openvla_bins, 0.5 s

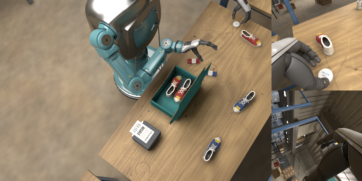R 385 -197 1507, 82 55 12, 43 -47 -77, 96, tips 15 -12 123, 21 106 124, 4 106 125. L 620 -429 1710, -14 62 77, -81 -52 27, 41, tips 15 -19 124, 21 -75 125, 4 -75 126. Base. Camera 2398, -12 -31 -94

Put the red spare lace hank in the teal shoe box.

125 131 150 201 131 141 255 128 128 128 128 128 128 128 128 128 128 128 128 128 128 128 108 128 128 128 128 128 128 128 128 128 128 128 128
